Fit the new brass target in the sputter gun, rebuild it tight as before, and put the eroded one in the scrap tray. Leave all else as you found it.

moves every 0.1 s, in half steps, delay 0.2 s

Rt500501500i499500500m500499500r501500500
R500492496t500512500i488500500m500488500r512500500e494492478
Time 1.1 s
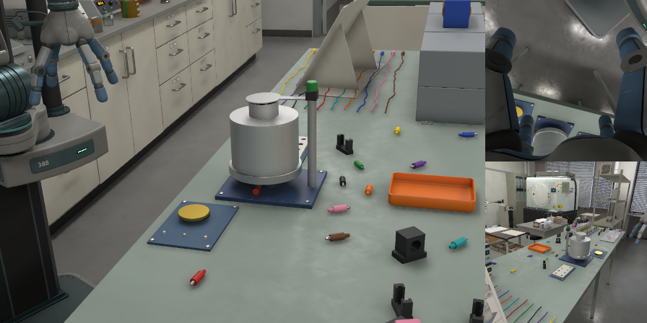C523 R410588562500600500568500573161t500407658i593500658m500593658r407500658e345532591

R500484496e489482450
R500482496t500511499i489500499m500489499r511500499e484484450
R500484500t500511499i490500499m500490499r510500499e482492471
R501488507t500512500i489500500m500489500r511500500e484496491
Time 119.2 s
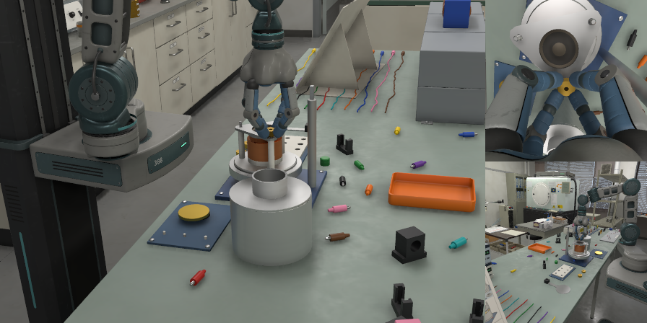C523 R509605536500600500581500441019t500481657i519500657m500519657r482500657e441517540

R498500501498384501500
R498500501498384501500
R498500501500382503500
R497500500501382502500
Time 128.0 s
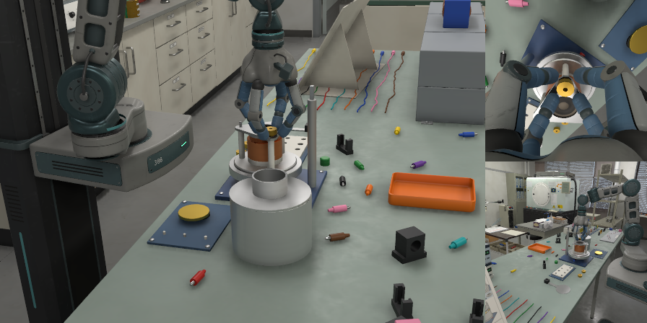C523 R509605537500600500415500553036t500473657i528500657m500527657r473500657e441518540

R500500500500618500500
R500500500500618500500
R500500500500616500500
R500500500500616500500
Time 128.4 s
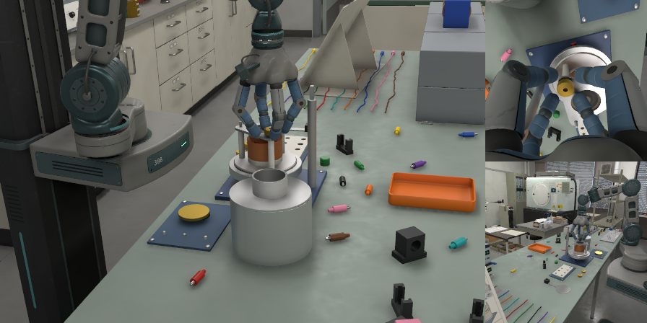C523 R509605536500600500484500599038t500472657i528500657m500528658r472500657e440518540

R500500500500618500500
R500500500500618500500
R500498500500616500500e499506498
R500498500501616502500
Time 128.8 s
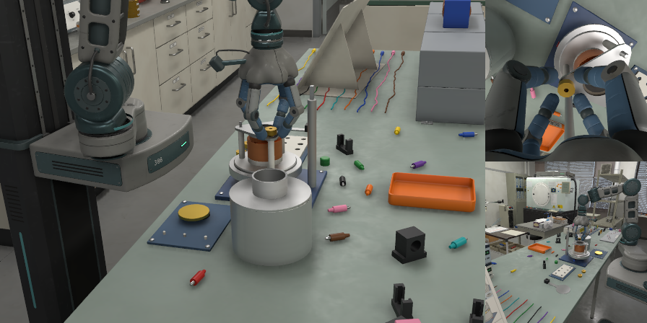C523 R509605537501600500565500576038t500472657i528500657m500528658r472500657e440518540

R498500501501616502500
R503502500500616500500
R500500500500618500500
R499498498500618500500
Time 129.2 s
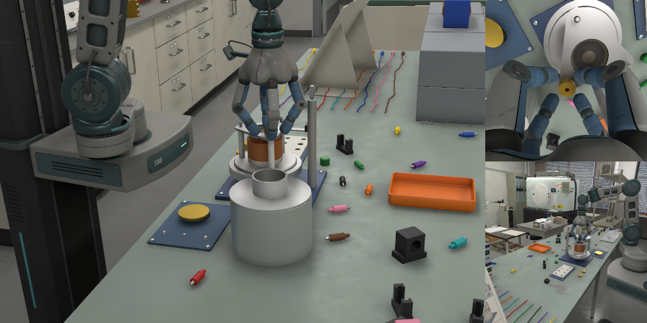C523 R509605537500600500600500499038t500472657i528500657m500528658r472500657e441518540

R500500500500616500500
R501500502500616500500
R500500500499618498500
R500500500499618498500
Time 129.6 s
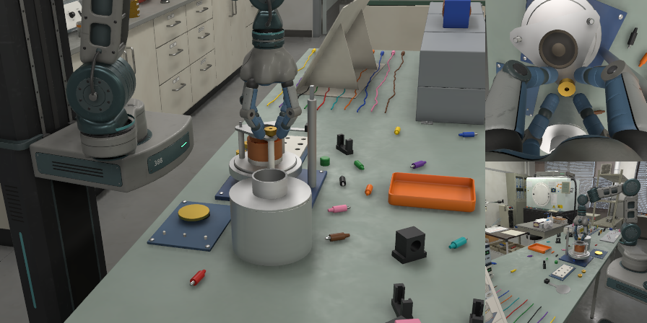C523 R509605537499600500564500423038t500472657i528500657m500528658r472500657e441518540

R500500500500616500500
R500500500502616499500
R499500498500612500500t500506500i494500500m500493500r506500500
R500500500500592500500t500512500i488500500m500487500r512500500e499504496
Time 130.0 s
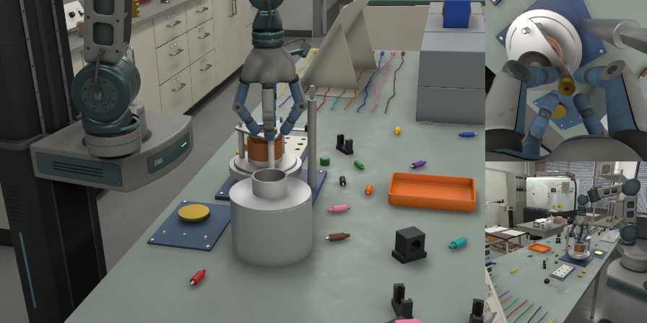C523 R509605537500600500482500402038t500472657i528500657m500528658r472500657e441517541

R500500500500568500500t500512500i488500500m500487500r512500500
R497500500500536500500t500502499i496500499m500496498r504500499
R500500500500508500500t500506496i491500495m500491495r508500495
R500500500500478500500t500511493i484500490m500484490r515500491
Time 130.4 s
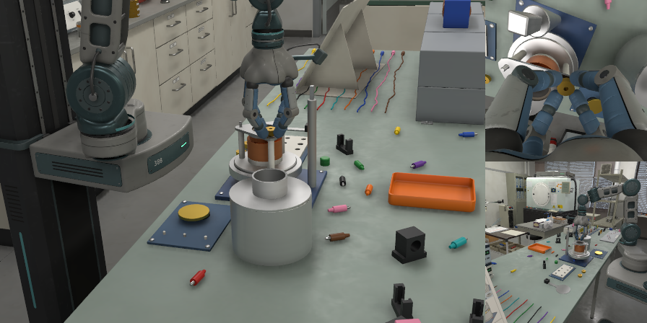C523 R509605537500600500429500430021t500479659i520500659m500519659r480500658e441518540

R500498500500450500500t500512493i482500489m500482489r517500490
R500498500500418500500i483500490m500483490
R500498500500396500500
R498496501500386500500t500511495r516500492
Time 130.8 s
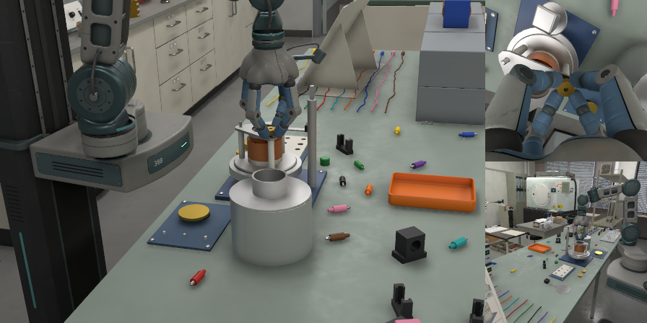C523 R509605537500600500447500415019t500481656i519500657m500518657r481500656e441518540

R498496501500382500500m500484491
R498496501500382500500
R498496501500382500500
R498498501500382500500
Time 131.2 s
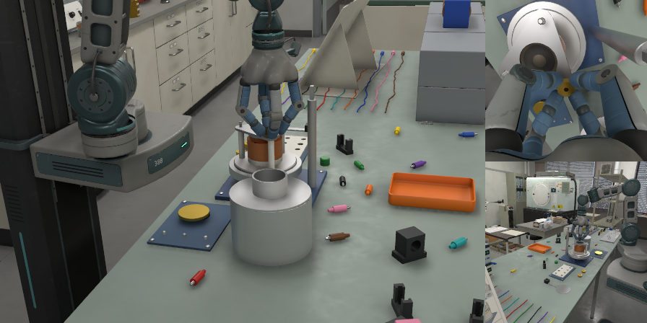C523 R509605537500600500529500404019t500481656i519500656m500519656r481500656e441518540

R498498501500384500500
R498496501501384502500
R498496501501382502500
R497498500500382500500
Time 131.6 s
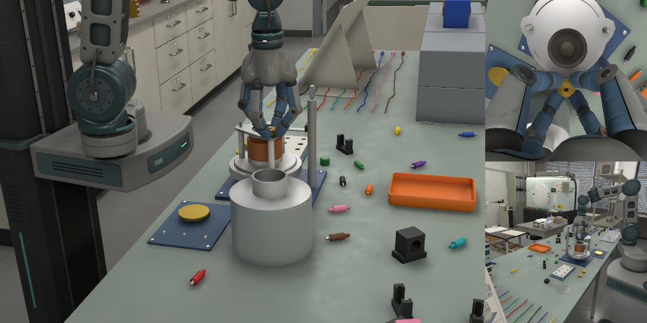C523 R509605537501600500592499460019t500481656i519500656m500519657r481500656e440518540

R497498500500384500500
R497498500498384501500
R497498500498382501500
R497498500500382500500
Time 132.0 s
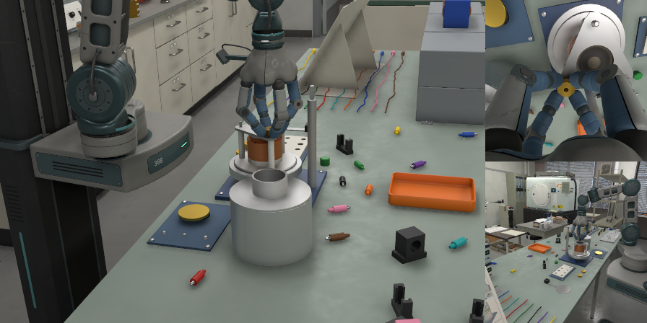C523 R510605537500600500590500545019t500481656i519500656m500519657r481500656e441518540

R497498500500384500500
R497498500500384500500
R497498500498384501500
R497498500498384501500
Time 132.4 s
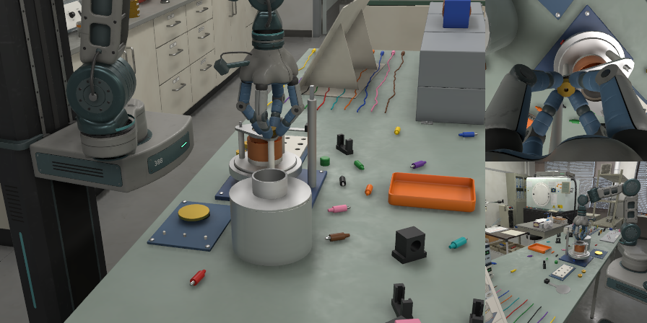C523 R510605537500600500523500597019t500481656i519500656m500519656r481500656e441518540

R497498500500384500500
R497498500500382500500i483499492r516499491
R499498498500386500500
R499498498500408500500i483499492r516499491
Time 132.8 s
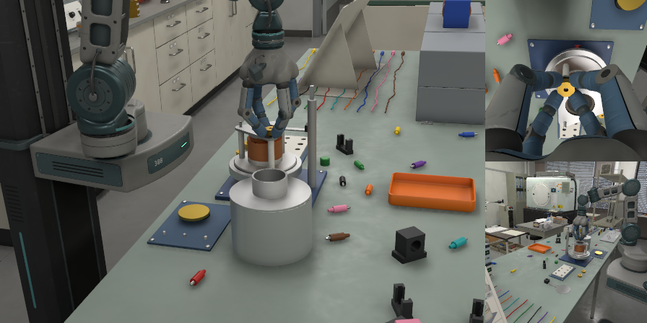C523 R509605537500600500441500581019t500481656i519500656m500519656r481500656e441518540

R499498498500434500500t500508496i487499494m500487494r512499494
R499498498500464500500t500503499i496500498m500496498r504500498
R499498498500486500500t500499500i501500500m500501500r499500500
Rt500497500i503500500m500503500r497500500
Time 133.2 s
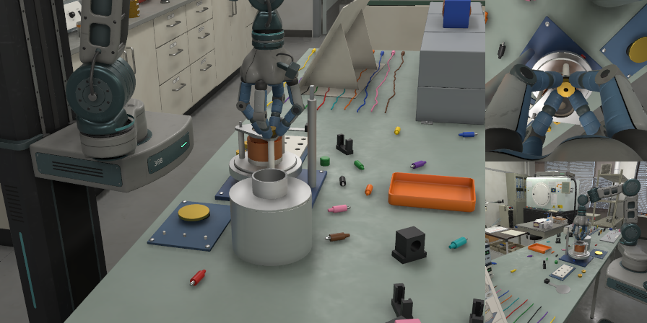C523 R509605537500600500405500532020t500480656i519500657m500519656r481500656e441518540

Rt500495500i505500500m500505500r496500500
Rt500493500i507500500m500508500r493500500
hold
R500500500500504500500t500497501
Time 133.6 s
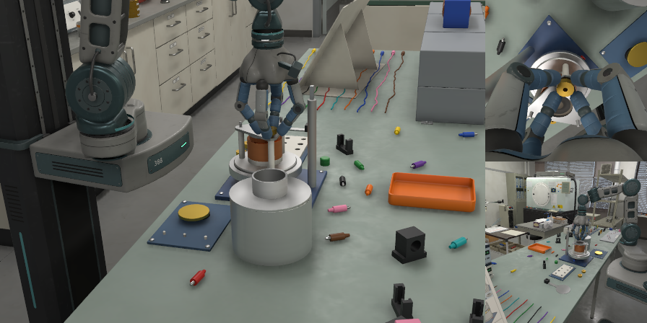C523 R509605536500600500404500529028t500476657i523500657m500523657r477500657e441518540

R500500500500524500500r498500501
R500500500500550500500
R501500502500580500500m500500501e498506497
R501500502500604500500
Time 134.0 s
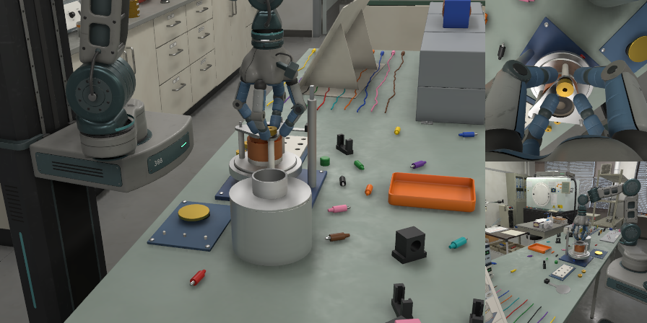C523 R509605536500600500409500541038t500472658i528500657m500528657r472500657e440518540

R497498500500616500500
R501498502500618500500
R501500502500616500500
R499500498500616500500
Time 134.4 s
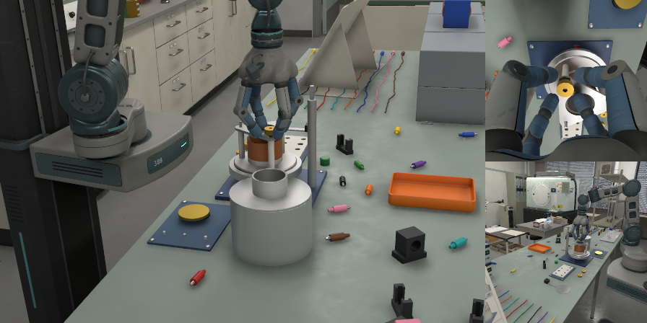C523 R509605537500600500463500593038t500472658i528500657m500528658r471500658e440518540

R499500498500618500500
R501500502500618500500
R500500500500616500500
R500500500500616500500
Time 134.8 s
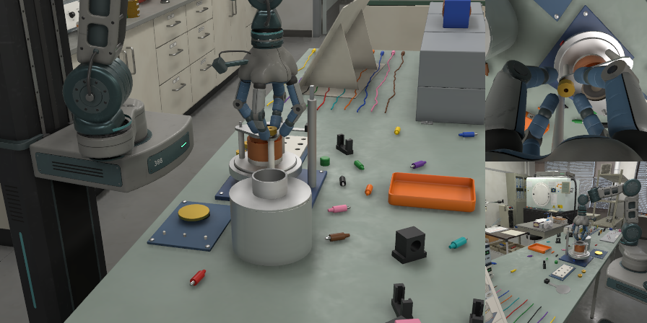C523 R509605537500600500547500588038t500472658i528500657m500528658r471500658e440518540

R500500500500618500500
R500500500502618499500
R500500500502616499500
R500500500500616500500
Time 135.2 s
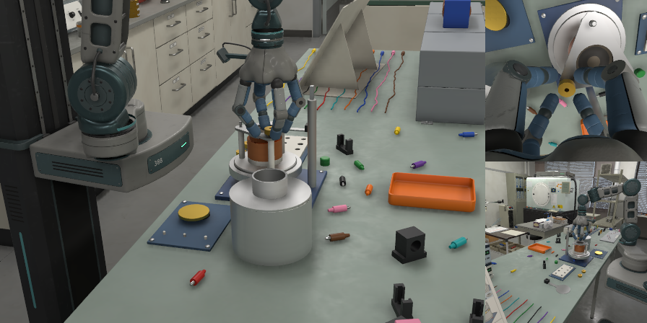C523 R509605537500600499598500520038t500472658i528500657m500528658r471500658e440518540

R500500500501616502500e501504494
R500500500500618500500
R497500500502618499500
R501500502502616499500
